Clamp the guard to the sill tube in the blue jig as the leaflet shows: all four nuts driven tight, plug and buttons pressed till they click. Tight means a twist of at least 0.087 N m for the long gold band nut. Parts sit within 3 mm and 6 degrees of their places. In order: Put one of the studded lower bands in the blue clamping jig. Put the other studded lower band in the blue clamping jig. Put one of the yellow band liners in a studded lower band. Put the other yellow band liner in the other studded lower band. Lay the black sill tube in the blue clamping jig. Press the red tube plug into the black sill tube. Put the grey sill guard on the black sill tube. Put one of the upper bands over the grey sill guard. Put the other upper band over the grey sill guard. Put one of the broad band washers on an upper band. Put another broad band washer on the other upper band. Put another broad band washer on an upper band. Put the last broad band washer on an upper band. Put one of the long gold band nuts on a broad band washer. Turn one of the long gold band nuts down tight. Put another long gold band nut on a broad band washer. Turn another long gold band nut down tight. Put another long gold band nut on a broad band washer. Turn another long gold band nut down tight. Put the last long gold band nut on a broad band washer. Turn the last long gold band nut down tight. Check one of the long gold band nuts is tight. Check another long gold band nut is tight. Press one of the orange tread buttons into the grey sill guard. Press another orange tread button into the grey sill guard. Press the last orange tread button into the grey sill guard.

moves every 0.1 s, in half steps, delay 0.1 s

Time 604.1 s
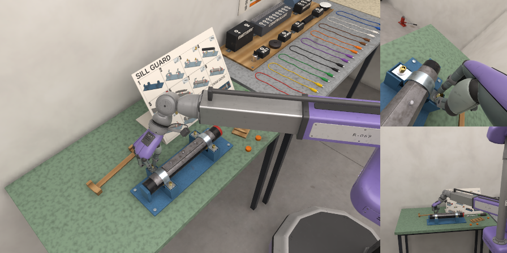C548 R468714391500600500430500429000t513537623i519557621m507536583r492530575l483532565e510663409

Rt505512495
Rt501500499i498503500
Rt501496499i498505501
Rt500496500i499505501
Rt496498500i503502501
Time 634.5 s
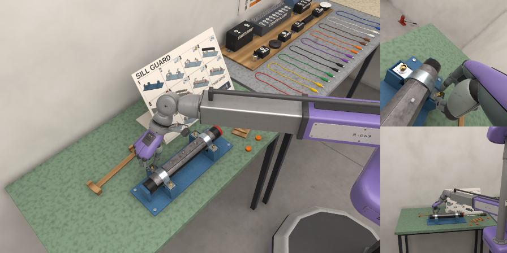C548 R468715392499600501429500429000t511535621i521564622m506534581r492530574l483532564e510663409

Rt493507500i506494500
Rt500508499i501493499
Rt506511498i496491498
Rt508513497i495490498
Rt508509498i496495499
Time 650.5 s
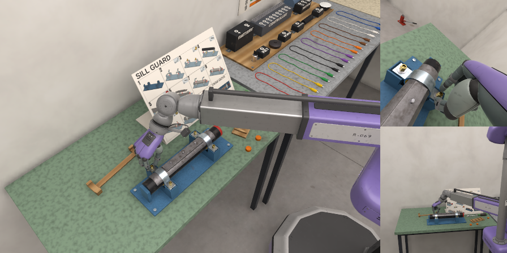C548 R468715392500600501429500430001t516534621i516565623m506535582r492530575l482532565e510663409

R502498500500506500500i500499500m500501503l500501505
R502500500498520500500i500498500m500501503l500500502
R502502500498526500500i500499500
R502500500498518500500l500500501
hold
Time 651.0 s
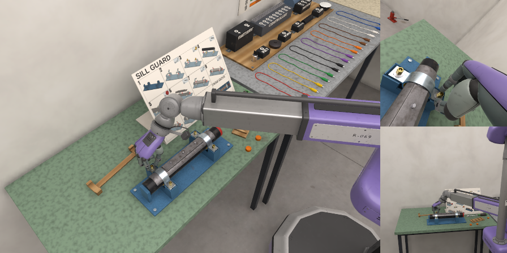C548 R468715392500600500421500438002t515532622i516563622m506536586r491531579l482532570e512664407

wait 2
Rt500502500i500497499
Rt500504500i501495499
Ri500497499
Rt500504501i499503501
Rt500503500i499509501
Rt500504500
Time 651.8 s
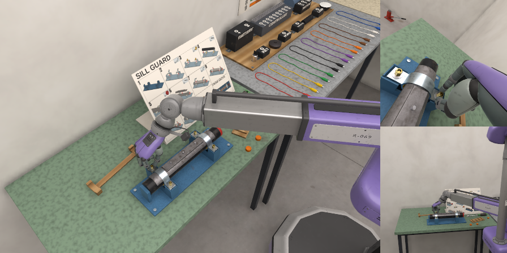C548 R468715391500600499421499439000t515536622i516560622m506536587r491531579l482532570e513664407

Rt500506498i500498500r500500499
Rt502520491i503479495m500499497r500499496l500500498
Rt505532481i506465487m500498496l501499496
Rt506535477i507466484m500498496r500499496
Rt506536477i507466483m500498496r500499496l502499496
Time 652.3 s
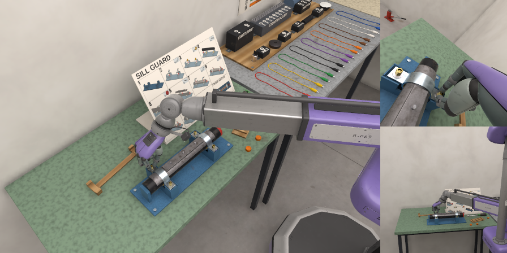C548 R468716392500600499421500439000t515540621i516559622m506536585r491530576l483532567e513664407

Rt506538477i507466483m500498496r500499496l501499496
Rm501498496r500499496
Rm501498496r500499496l501499496
Rm501499496r500499496l501500496
hold
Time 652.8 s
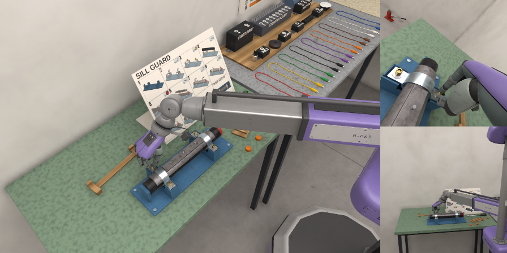C548 R468715392500600499421500439000t515540622i516558622m507535582r492529571l484530561e513664407

Rt506538476m500499496r500499496l500500498
R502498500500502500500m500499496r500499496l500500498
R502498500500514500500
R502498500500528500500m500499496r500500497l500501499
R502496500500536502500m500499496
R502496500500538502500
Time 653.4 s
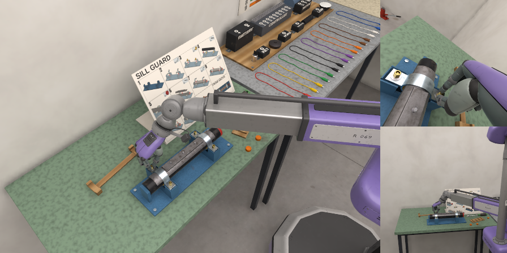C548 R468716391500600499416500446000t514541621i516559622m507535578r492528566l484531557e514664405

R502496500500540502500t509538476m500499496r500501498
R502496500500540500500
R500496502500532500500m500499496r500501498
R500496502502522500500
R502498502502514502500t512538476m501499497r500500498
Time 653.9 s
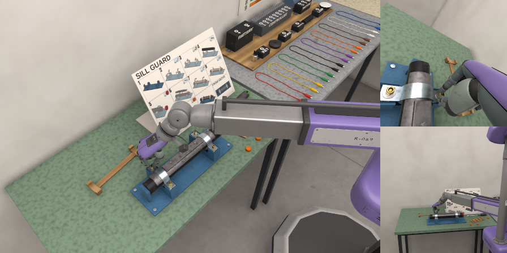C548 R468715391500600499403500474000t511541621i517558622m506534574r492529565l483531556e519664399

R502498502502512502500
R501496504500512500500
R501496504500512500500t514538476m500499498
R500496502500510500500
hold
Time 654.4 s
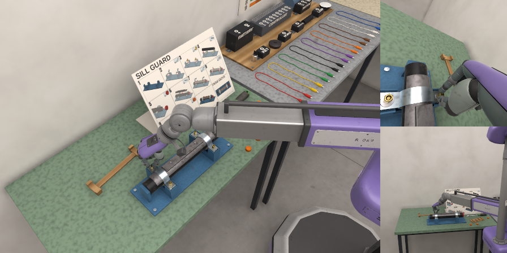C548 R468715391500600500401500485000t511541621i517558622m507533571r492529564l483531556e520664396

hold
hold
Rt508523489i503481493r500500499
Rt501502499i500498499m500500499r500500499l500500501
Rt500499500i499500500m500500501r499500500l500500499
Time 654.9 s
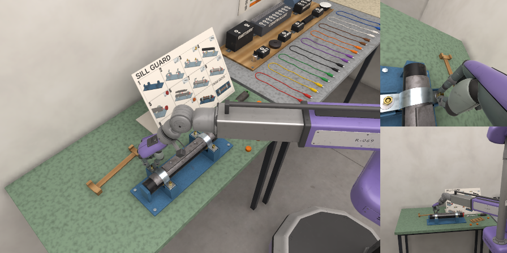C548 R468715391500600500401500488000t512541622i519558622m507533570r492529565l483531556e520664395

R502498502i498501500m500500501r499500500l501500500
Rt500500499m500500501r500500499l501500500
R502496502t500500499i500501500m500500499r501500500l500500501
Rt500496499i499503500m500500499
Rt502491500i498507501m500501507r500500504l499500502
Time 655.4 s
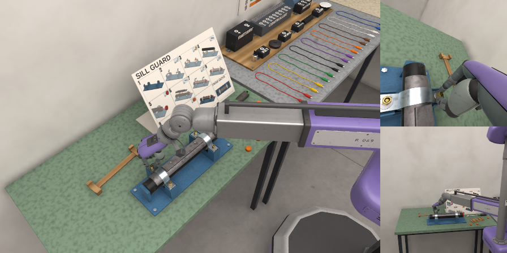C548 R468715391500600500401500488000t511538621i517561622m507533571r492529565l483531556e520664395

Rt503492501m499501511r499502509l500500506
Rt503495501i499503500m499502511r499501509l500501509
Rt502499500i500499500r499502508
R502498500500492500500i500498500m500503505r500501505l499501507
R502498500500478500500i500498500m500501503r500501503l499501505
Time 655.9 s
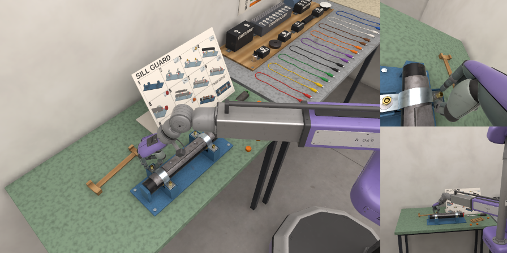C548 R468715391500600500401500487005t514530622i515566623m506534582r491530575l483532565e520663395

R502498502500466500500m500501503r500501502l500500505
R502498502500460500500m500501503l500500503
R502496502500458500500
R502496500498460500500
R502496502498460500500
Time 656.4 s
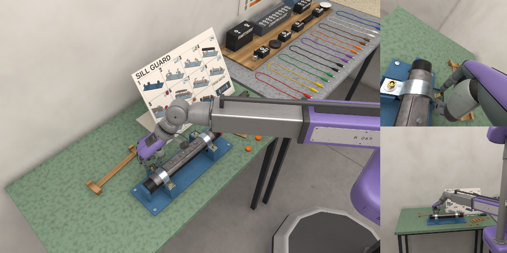C548 R468715391500600500409500459005t515530621i515565623m506536587r491531578l482532570e517663401

R502498502498460500500
R502498502500460500500
R502498500500460500500
R502498500500460500500
R500498502500460500500
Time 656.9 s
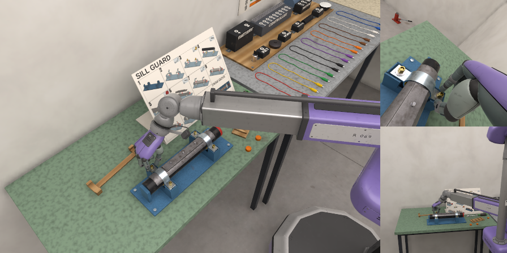C548 R468715391500600500428500431005t515530621i515565623m506537587r491531578l482532570e511664408

R500498502500460500500
R502498502500460500500
R502498500500460498500
R502496500500460498500
R502496500498460500500
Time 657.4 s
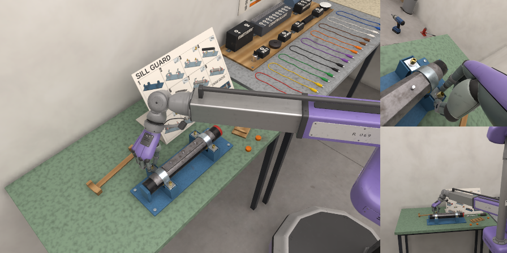C548 R468716391500600500455500411005t515530621i515565623m506537587r491531578l482532570e503664412

R502498500498460500500
R502498500500468500500
hold
hold
hold
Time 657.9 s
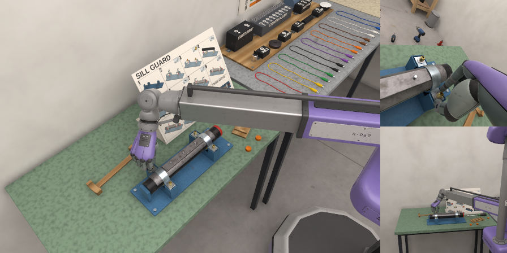C548 R468715391500600500477500403005t515530621i515565623m506537587r491531578l482532570e495664414

Rt500502500i500497499
Rt500504500i500495499
R502498502500498500500i500498500
Rt500504501i500502501
Rt500503500i500502500
Rt500504500i500498500
Rt500505500i500498500
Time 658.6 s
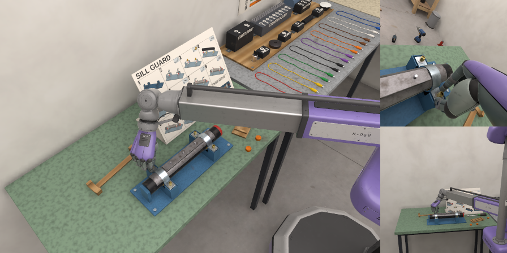C548 R468715392500600500478500402000t515535622i516563622m506537587r491531578l482532570e495664414

Ri500501500
Rt500504500i500499500
Rt500505499i501496499
Rt500501499
Rt501507497i501494499m500499499r500500499
Rt503522490i503480494m500498496r500499496l501500498
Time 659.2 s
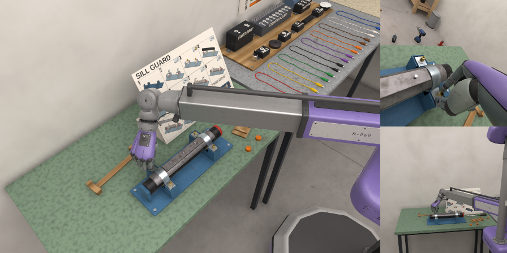C548 R468715391500600500478500402000t515538622i516561622m506537587r491531578l482532570e495664414

Rt505535480i506468485l501499496
Rt506537476i507464481m500498496r500499496l502499496
Rt507539476i507464481m500498496r500499496l502499496
Rm500498496r500499496l502500496
Rt508538477m500498496r500499496l501499496
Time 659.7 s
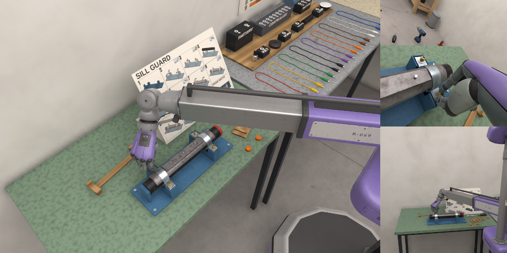C548 R468715391500600500478500402000t514540622i517558621m506536584r492530574l483531565e495664414

Rt508538476m501498496r500499496l501499496
R502498500500504500500r500499496l500499496
R502498500500516500500
R504498499500528500500m500498496r500499496
R504498499500536500500
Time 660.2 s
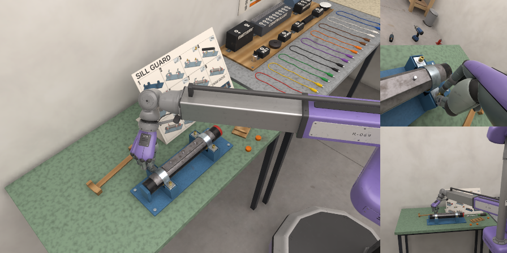C548 R468715391500600500472500404000t514540622i517558621m507536583r492529569l483530559e496664414

R502498500500538500500t509538476m500498496r500500496l500501499
R502498500500540500500
R502498502500540502500
R502498502500540502500t512539475m500499496r500500497l501501500
R502498502500538502500
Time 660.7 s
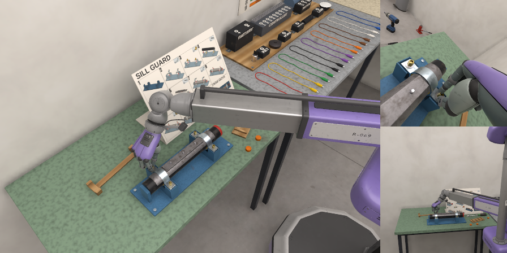C548 R468715391500600500443500418000t511540622i517557621m506536582r492529566l483531557e504664411

R502498502500528502500
R502498502500520500500m501499496
R500498502500514500500
R500498502500514500500t514538475m500499496l500500501
R502498502500514502500m500499496
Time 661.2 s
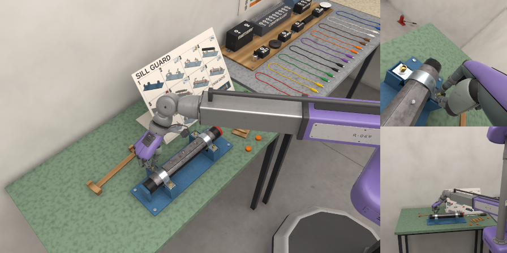C548 R468716391500600500428500431000t511540621i518557621m507536578r492528565l484531556e510664408

R502498502500512502500
R502498502500496500500t515538475m500499496
hold
hold
Rt515538475i507465482m500499498
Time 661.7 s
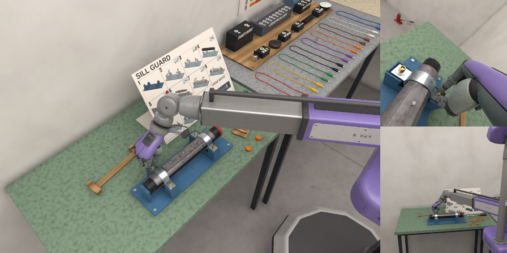C548 R468716391500600500426500432000t512540622i517558621m506535573r492528565l483531556e511664408

hold
Rm500499498
R500498500500504500500i508465482m500499498
R500498500500508502500
R502498500500510502500
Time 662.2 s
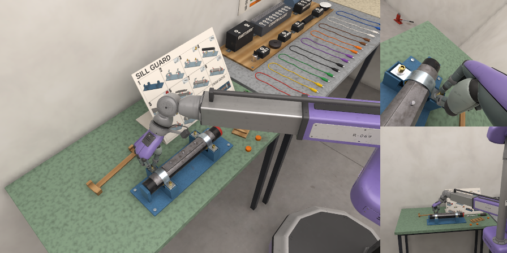C548 R468715392501600500426500433000t516540622i516558621m507533571r492528565l483531556e511664408

R502498500500508500500
R502498498500508500500
R502498498500508500500t507538476i508465482
R504498497498510500500
R504498497498508500500
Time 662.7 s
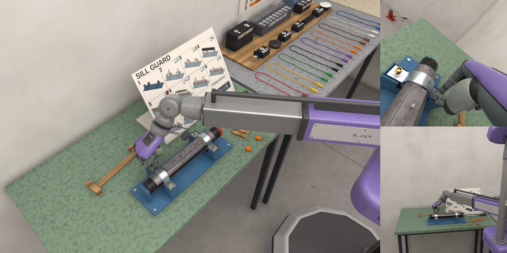C548 R468715392500600500421500439000t520540622i516558622m507533570r492528565l483531556e512664407

R504498497500506500500
R502498498500504502500
R502498498500504502500
hold
R502498498500504500500t505537476
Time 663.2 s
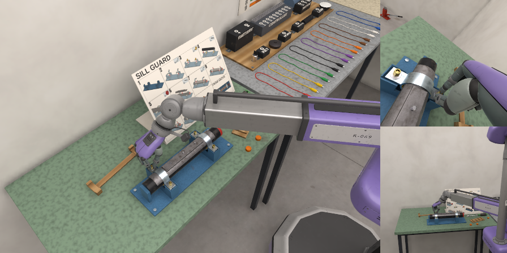C548 R468715392500600500418500442000t519540622i516558622m507533570r492528565l483531556e513664406

R502498498500504500500
R502498498500506500500
R502498498500508500500
R502498498500508500500
R502498498500510500500
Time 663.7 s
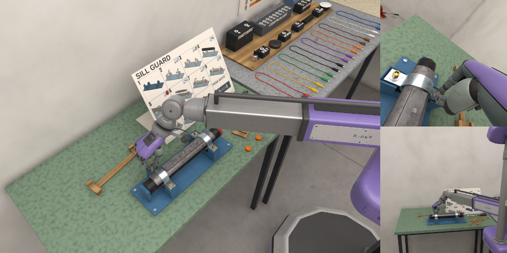C548 R468715392500600500416500446000t518540622i516558622m507533570r492528565l483531556e514664405

R502498500500498500500
hold
hold
Rt505537476i508464481
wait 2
R502498500500504502500
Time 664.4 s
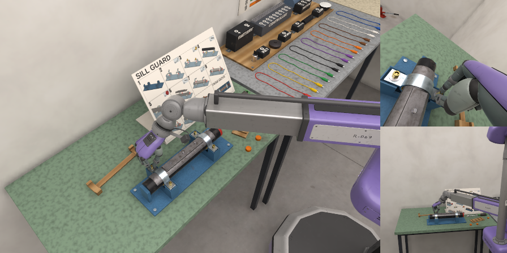C548 R468715392500600500416500446000t518540622i516558622m507533570r492528565l483531556e514664405

R502498498500508502500
R502498498498510502500
R502498498498508500500
R502498500500508500500
R502498500500508500500
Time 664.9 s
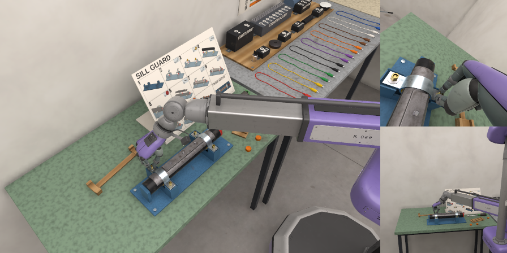C548 R468715392500600500413500451000t517540622i516558622m507533570r492528565l483531556e515664404

R502498500500510502500
R502498500500510500500
R502498500500510500500
R500498500500508500500
R500498500500508502500
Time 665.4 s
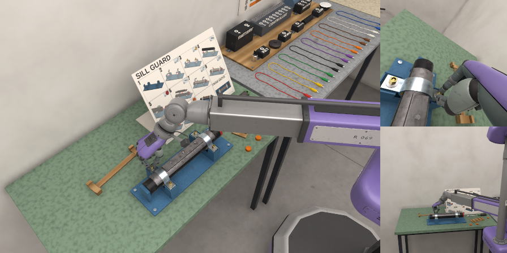C548 R468715391500600500410500457000t516540622i516558622m507533570r492528565l483531556e516664403

R500498500500508500500
R502498500500510500500
R500498500500510500500
R500498500500508502500
R500498500500508502500
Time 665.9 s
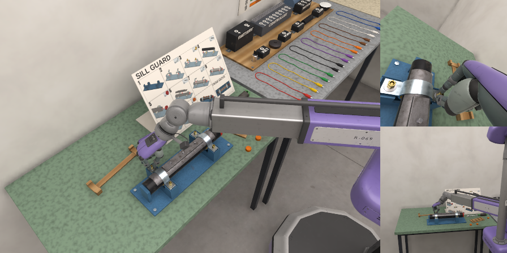C548 R468715391500600500407500464000t515540622i516558621m507533570r492528565l483531556e518664401

R500498500498508500500
R500498500498510500500
R500498502500510500500
R500498500500510500500
R500498502500508500500
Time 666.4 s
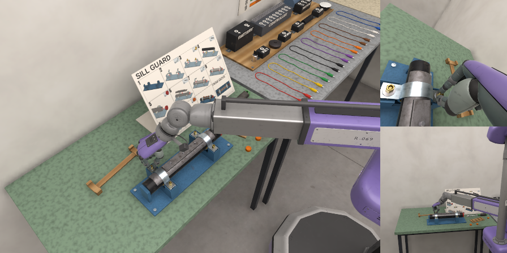C548 R468715391500600500405500470000t514540622i516558621m507533570r492528565l483531556e518664400

R500498502500508502500
R500498502500508502500
R500498502500510500500
R500498502500510500500
R500498502500510500500
